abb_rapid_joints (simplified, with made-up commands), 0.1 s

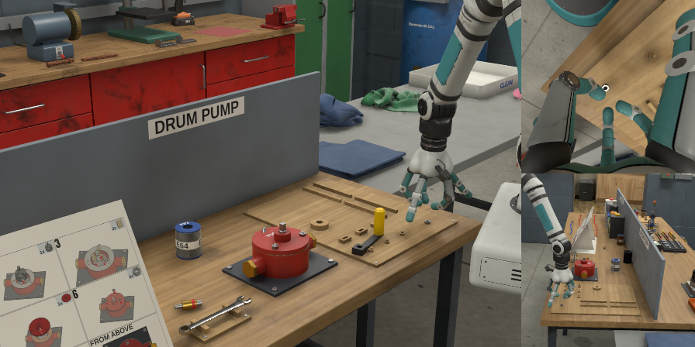R joints 47 24 125 1 30 -24, 351 -311 895, 2 -1 -100, 91 -42 2, 23, tips 0 -20 133, 112 -36 129, 12 16 133, -11 16 133, -111 -36 131. Torso joints 701. Base. Camera -1 1384 1613, 40 -85 -35, -91 -42 -1
MoveAbsJ [47.3,24.1,125.1,1.3,29.7,-23.6], v10, fine, tool0;
g_MoveTo 23.3;
Set_thumb [0.0,-19.9,132.7];
Set_index [112.4,-36.5,129.2];
Set_middle [11.8,15.7,132.6];
Set_ring [-11.5,15.8,133.1];
Set_little [-111.4,-36.2,130.6];
Set_torso [700.9];
Set_base [0.0,0.0,0.0];

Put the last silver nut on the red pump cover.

MoveAbsJ [47.7,25.5,123.9,-0.1,30.4,-23.7], v80, fine, tool0;
Set_thumb [0.0,-19.7,132.6];
Set_index [112.5,-36.4,129.2];
Set_middle [11.9,15.7,132.6];
Set_ring [-11.6,15.8,133.0];
Set_little [-113.5,-36.9,128.4];
Set_base [0.0,0.1,0.0];
